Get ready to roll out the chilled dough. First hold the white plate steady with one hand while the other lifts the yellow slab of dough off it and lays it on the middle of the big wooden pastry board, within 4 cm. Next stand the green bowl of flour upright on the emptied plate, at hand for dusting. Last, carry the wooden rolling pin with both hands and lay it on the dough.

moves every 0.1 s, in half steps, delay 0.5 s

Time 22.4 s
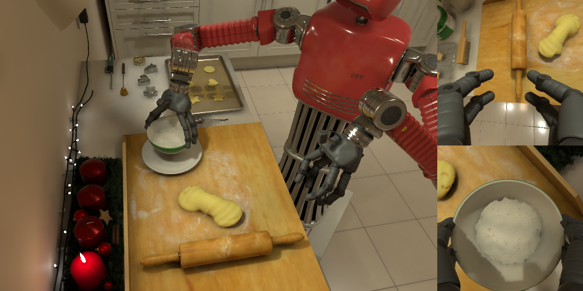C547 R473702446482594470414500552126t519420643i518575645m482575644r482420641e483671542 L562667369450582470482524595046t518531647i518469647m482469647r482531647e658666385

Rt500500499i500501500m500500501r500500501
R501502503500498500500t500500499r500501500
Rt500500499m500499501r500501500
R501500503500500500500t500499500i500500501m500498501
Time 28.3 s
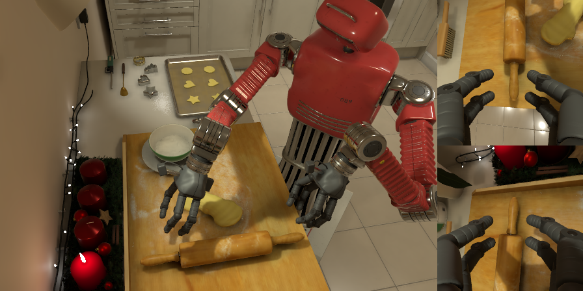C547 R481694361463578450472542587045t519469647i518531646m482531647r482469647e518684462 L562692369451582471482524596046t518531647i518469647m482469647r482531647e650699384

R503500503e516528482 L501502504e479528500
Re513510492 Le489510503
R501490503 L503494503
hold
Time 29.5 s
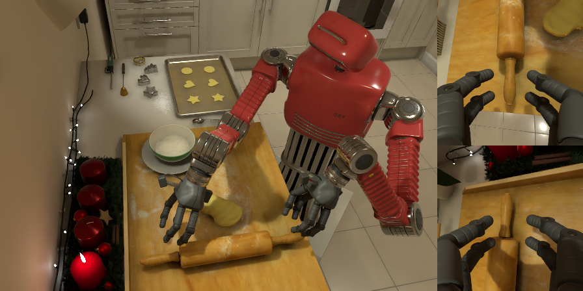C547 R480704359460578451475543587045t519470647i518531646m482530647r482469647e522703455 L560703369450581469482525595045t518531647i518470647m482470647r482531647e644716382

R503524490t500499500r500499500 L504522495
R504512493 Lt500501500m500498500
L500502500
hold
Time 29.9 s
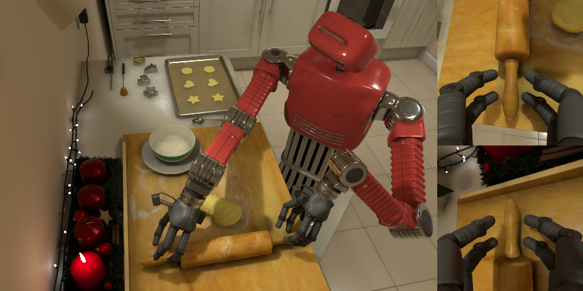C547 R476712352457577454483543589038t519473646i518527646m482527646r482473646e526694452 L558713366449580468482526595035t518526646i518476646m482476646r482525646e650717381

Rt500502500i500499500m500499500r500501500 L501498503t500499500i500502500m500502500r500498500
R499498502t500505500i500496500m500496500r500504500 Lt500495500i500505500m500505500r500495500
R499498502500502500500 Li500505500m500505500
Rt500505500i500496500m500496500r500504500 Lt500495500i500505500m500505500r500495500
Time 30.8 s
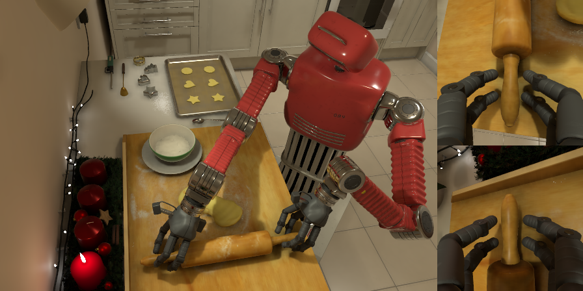C547 R476717350456577454483543589033t519476647i518525646m482525646r482475646e527694452 L558717365449580468482526595032t518524647i518476647m482476647r482524647e652720382

Rt500500499i500496500m500496500r500504500 Lt500501500i500505500m500505500r500495500
Rt500499499i500501500m500496500r500504500 Lt500502500i500505500m500506500r500499500
Rm500496500r500504500 Lt500493498i500508497m500508497r500492497
Rm500496500r500504500 Lt500483493i500521489m500521489r500478489
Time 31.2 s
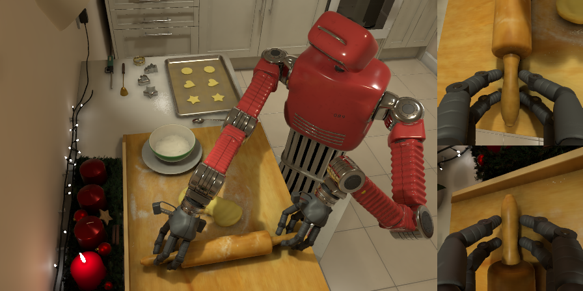C547 R476717350456577454484543589024t519481647i518521646m482521646r482479646e527694451 L558717365449580468482526595022t518519646i518481647m482481647r482519647e652720382

Rm500496500r500504500 Lt500475487i500532480m500532480r500466480
Rt500499500m500496500r500504500 Lt500474487i500534479m500534479r500465479
Rm500496500r500504500 Lm500532480
Rm500501500r500502500 Lr500468481
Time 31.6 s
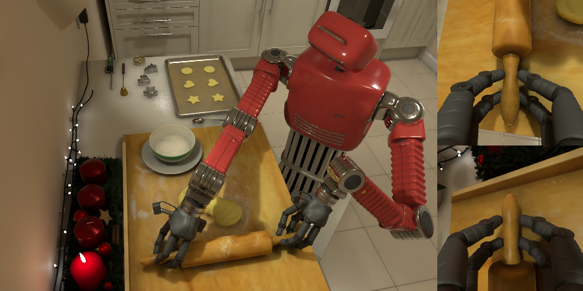C547 R476717350456577454484543589021t519482646i518519647m482516646r482484646e527694451 L558717365449580468482526595016t518517647i518486647m482486647r482516647e652720382

Rt500507498i500489497m500490496r500510496 Li500533481
Rt500513496i500482494m500483492r500517492
hold
R501492503t500513495i500481492m500482491r500517491 L502494501
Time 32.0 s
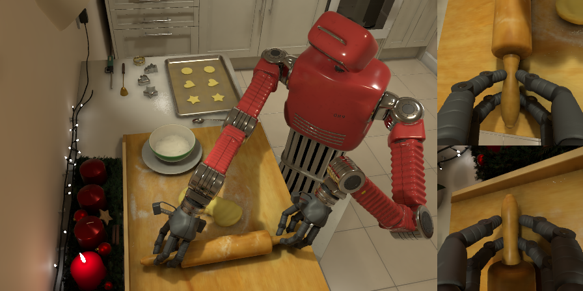C547 R476717350456577454484543589023t519482646i518520646m482513646r482488646e527694451 L558717365449580468482526595010t519514646i518488645m482489646r482512646e652720382

R501478504t500515494i500477490m500479489r500520489 L501480503
R501460504t500516493i500476489m500478488r500521488 L501462504
R500440506t500518491i500472486m500475485r500524485 L500446506
R501434509t500521490i500469484m500472483r500527483 L501440509e485450487
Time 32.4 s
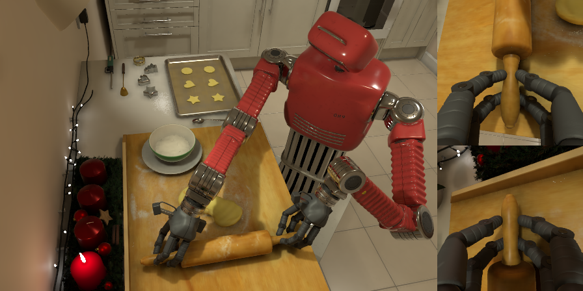C547 R476717350456577454484543589018t519483646i518518646m482510646r482491646e527694451 L558717365448579468482526595010t519514646i518488645m482489646r482512646e652721382

R501436509t499523489i500466482m500470480r500529481 L500442506e497440482
R501446509 L501452504e501442484
R502464507 L501470503e499464491
Le497484497
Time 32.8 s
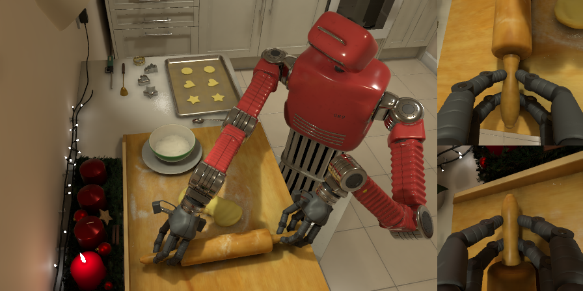C547 R476714350456577454484543589017t519484646i518517646m482508646r482493645e527692451 L557713365448579468482526595010t519514646i518488645m482489646r482512646e651719381

hold
hold
R496490524509494499500 L493496529509496499500e494482498
R489488547518492502500 L485494560518492502500e486474498
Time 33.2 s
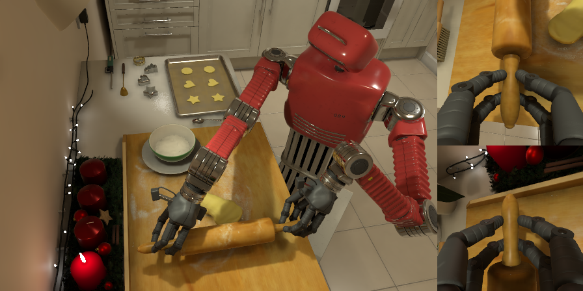C547 R475703351455577454484543589016t519485645i518517645m482507645r482494645e528684451 L557702366448579468482526595010t519514646i518488645m482489646r482512646e650708378

R481486565526490504500 L477490585526490504500e480470498
R481488572532488504500 L473492596530490503500e465482504
R480486576534488505500 L472490602532490504500e460482506
R479486577534488505500 L470490606534490505500e462482507
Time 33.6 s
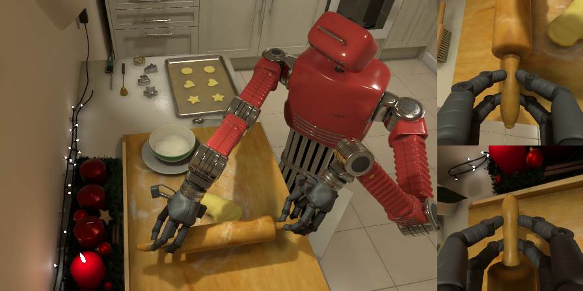C547 R475701351455577454484543589016t519485645i518517645m482507645r482494645e528683451 L557701366448579468482526595010t519514646i518488645m482489646r482512646e650707378

R482492570532490504500 L473494598532490504500e460494508
R485494560530490503500 L474498588530490503500e456508513
R491508541520494502500t500523488m500472482r500527482 L482510563520494502500
R497520522509496499500 L490522537513496500500
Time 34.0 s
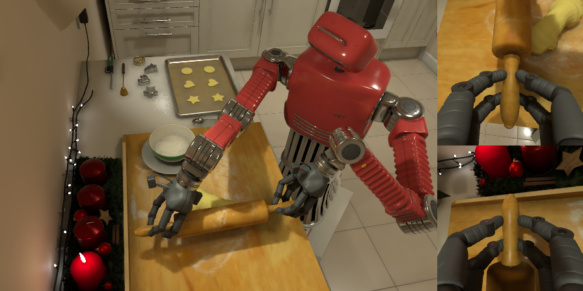C547 R472701362454582465477527593016t519485645i518517645m482507645r482494645e523688453 L553700381446581478476509597010t519514646i518488645m482489646r482511645e647703378

R501528509 L500532515
R501522504 L501530504
R503514503 L501524503t499475487i501533481m501531481r501470482
R503512503 L501518503
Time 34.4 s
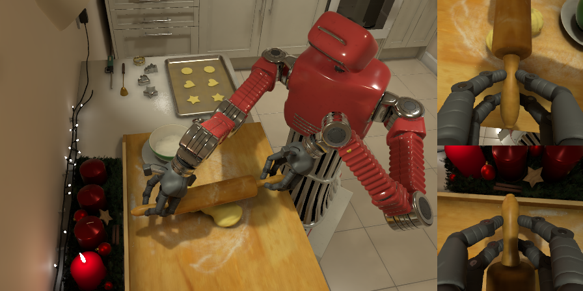C547 R467700377451585481469504595016t519485645i518517645m482507645r482494645e518691456 L547700402442581493469486594010t519514645i518488645m482489646r482511645e639702379

R501514503 L502518501
R501514503 L502520501
R502516501 L502520501
R500518500 L499522502
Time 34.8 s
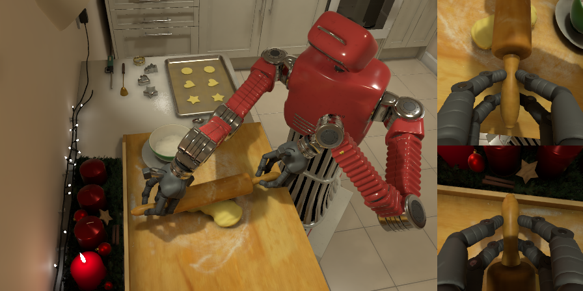C547 R466706380451585483467500594016t519485645i518517645m482507645r482494645e516697458 L545705406441581496467481593010t519514646i518488645m482490646r482511645e639707381

R500518500 L500526500i501533481m501529482r501471483
R499518502r500526484 L500526500
R499514502504502495500 L500522500
Li501533482m501528482r501473483
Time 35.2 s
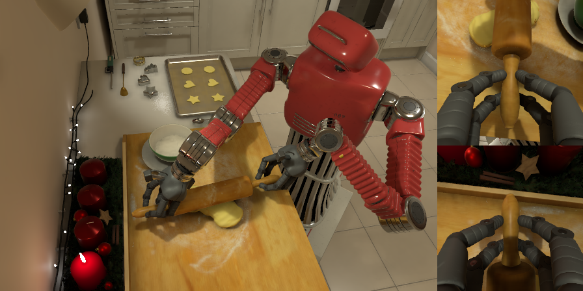C547 R467709380450585482467500594016t519485645i518517645m482507645r482494645e516700458 L545708406440580495468481593010t519514645i518487645m482490646r482510645e640709381

hold
hold
R499500502 L500508500
R499496502 L500500500i501533482m501528482r501474484
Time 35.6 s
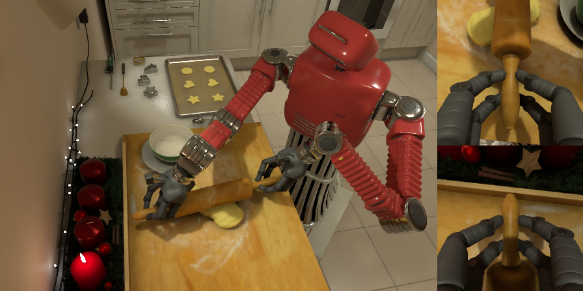C547 R467712380450585482467501594016t519485645i518517645m482506645r482495644e516702459 L545711407439579495468481593010t519513645i518487645m482492645r482509645e641711381

R500492500 L500498500
R500492500501500498500t499517492i500474488m500479488r500519489 L499498502t499481491i501526488m501522488r501479489
Rt500506498i500490497m500492497r500507497 Lt500493498i500510497m500508497r500493497
Rt500499500i500500501m500501500r500500499 Lt500501500i500501500m500500499r500500499
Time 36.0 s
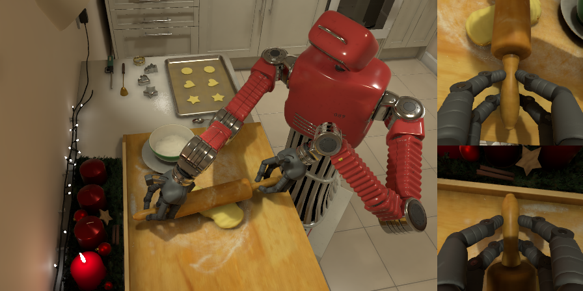C547 R467712380450585483468500595016t519485645i518517645m482506645r482495645e517702458 L545712407439579495468481593010t519513645i518487645m482492645r482509645e642712381

Ri500501500r500500499 L502500501i500499500m500500499r500500499
Rm500500499r500500499 Lm500500499r500500499
R499496502t500500499i500500499m500500499r500500499 Lt500500499m500500499
Rt500497500i500501500m500502500r500498500 Lt500502500i500499500m500498500r500502500
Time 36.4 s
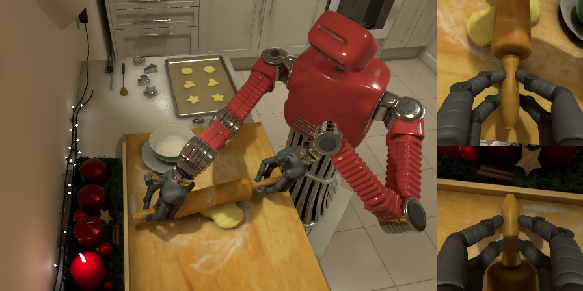C547 R467712380450585483468499595016t519485645i518517645m482506645r482495645e517702458 L545711406440580495468481593010t519513645i518487645m482491645r482509645e641711381

Rt500492501i500506500m500509500r500490501 Lt500507500i500494500m500491500r500509500
Rt499486501i500512500m500519500r500480501 Lt499513501i500488500m500483500r500517500
Rt499487502i500513501m500521501r500478501 Lt499514501i500486501m500482500r500518501
Rt499493501i500507501m500514501r500486501 Lt499508501i500491501m500489501r500511501
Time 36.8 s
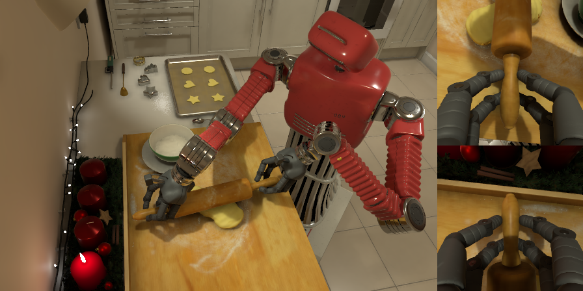C547 R467712380451585484468500595021t519483645i518520646m482508646r482493645e517701458 L545711406442581496467481593016t519516646i518484646m482489646r482511646e640711381

Rt500499501i500502501 Lt500502501
Rt500502500i500498500m500501500 Lt500499500
Ri500497500
hold
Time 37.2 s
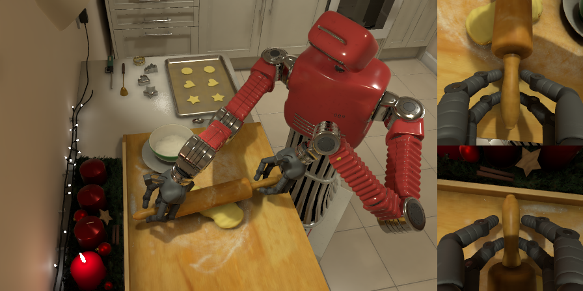C547 R466711380451586484468500595035t519475646i518525646m482516646r482484646e517701458 L545711406442582496467481593028t519523646i518479646m482481646r482519646e640710381

hold
R501478503t500497500i500503500m500504500r500496500 L501480498t500503500i500496500m500497500r500504500
R501460503t500493500i500507500m500508500r500492500 L504460495t500507500i500493500m500493500r500507500
R505444504t500493500i500508500 L510446495t500507500i500492500m500492500r500508500
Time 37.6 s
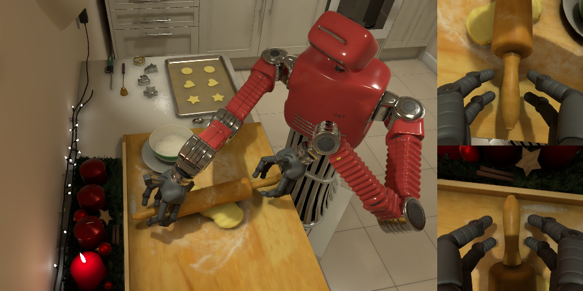C547 R467712380451586484468500595047t518469647i518532647m482530646r482470647e517701458 L545711406442582496467481593044t518530647i518470647m482470647r482530647e640710381

R511440504 L516442497t500505500i500495500
R523428507 L526430498e508452488
R530420512i500501500 L535422501e524430483
R533420515 L539422502e528430484
R532426512 L537430503e529438488
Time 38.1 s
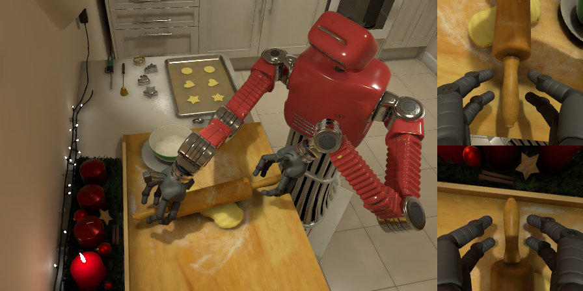C547 R466709380451586484468500595047t518468647i518531647m482531646r482469647e517698458 L545709406442582496467481593047t518532646i518468647m482469647r482531647e639708381

R523448507 L527450502e523454493
R515464507 L519466500e520466496
R507482504 Le511484497
L504492501
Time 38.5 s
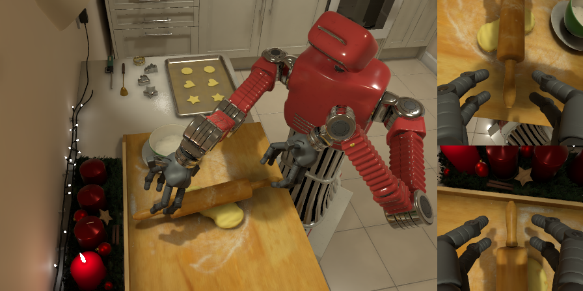C547 R470694381451586484468500595060t518462647i518538647m482537646r482463647e518689456 L551694405442581496467481593059t518538646i518463646m482462647r482538647e641697378

hold
hold
hold
L499498502
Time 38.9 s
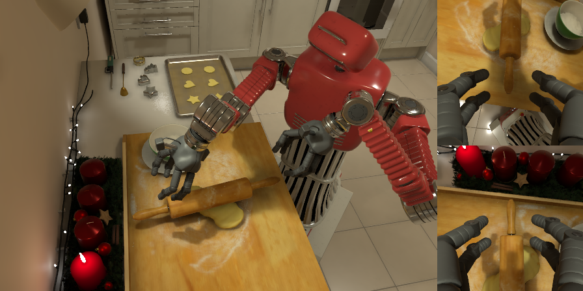C547 R476682383451586484468500595060t518462647i518538647m482537646r482463647e520682455 L557683405442582496467481593059t518538646i518463646m482462647r482538647e646686377

hold
L497498501
L499498502
hold
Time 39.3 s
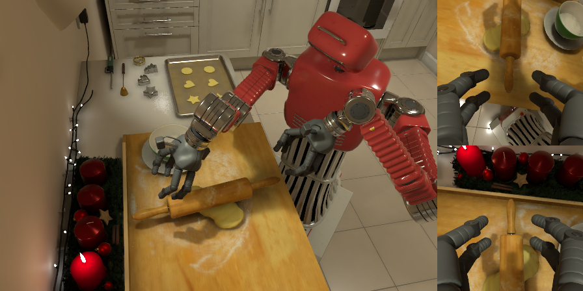C547 R476682383451586484468500595060t518462647i518538647m482537646r482463647e520682455 L557682405442582496467481593059t518538646i518463646m482462647r482538647e646686377

hold
hold
hold
hold
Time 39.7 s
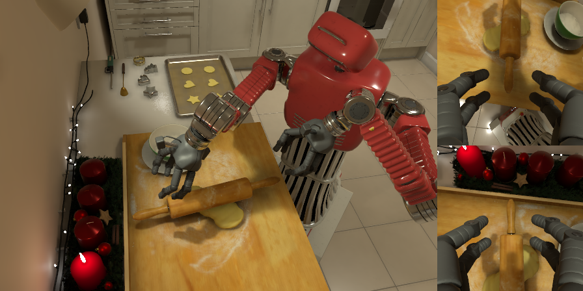C547 R476682383451586484468500595060t518462647i518538647m482537646r482463647e520682455 L557682405442582496467481593059t518538646i518463646m482462647r482538647e646686377

hold
hold
hold
hold
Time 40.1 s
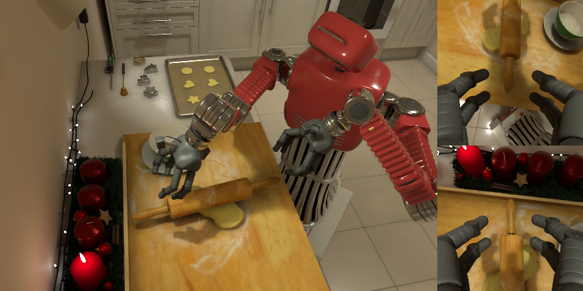C547 R476682383451586484468500595060t518462647i518538647m482537646r482463647e520682455 L557682405442582496467481593059t518538646i518463646m482462647r482538647e646686377

hold
hold
hold
hold
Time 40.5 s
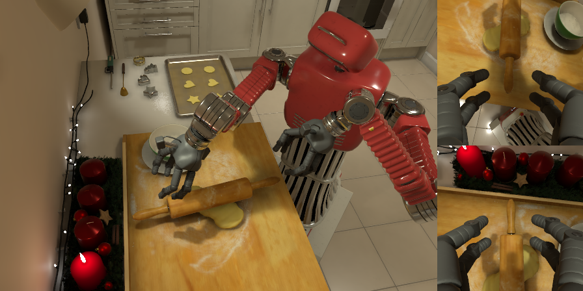C547 R476682383451586484468500595060t518462647i518538647m482537646r482463647e520682455 L557682405442582496467481593059t518538646i518463646m482462647r482538647e646686377

done
